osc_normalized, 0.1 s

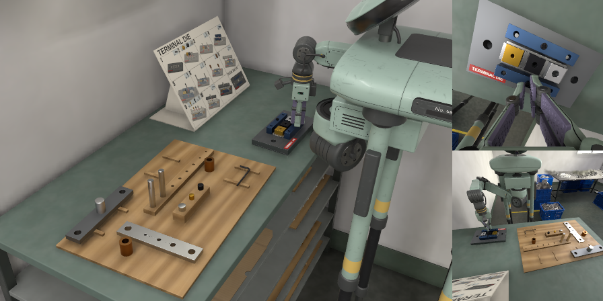R 439 -250 915, 1 0 -100, 37 -93 0, 9. Base. Camera -77 1091 1707, 43 -72 -54, -86 -51 1

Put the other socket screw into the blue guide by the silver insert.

[-0.004, 0.008, 0.000, 0.000, -0.004, -0.332, 1.00, 0.000, 0.000, 0.000]
